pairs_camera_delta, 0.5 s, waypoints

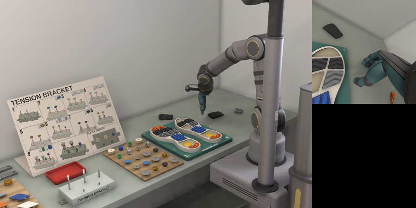R 207 27 1977, 3 96 28, 10 -28 95, 45, tips 13 11 104, 18 68 106, 4 68 105. Base. Camera 844, -4 -93 -37

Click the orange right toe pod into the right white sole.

position x=+138 y=-23 z=+54 rotation rx=+1.4 ry=-34.1 rz=-13.0 grip=-1 thumb thumb_x=+0 thumb_y=+0 thumb_z=+0 index index_x=+0 index_y=+0 index_z=+0 middle middle_x=+0 middle_y=+0 middle_z=+0
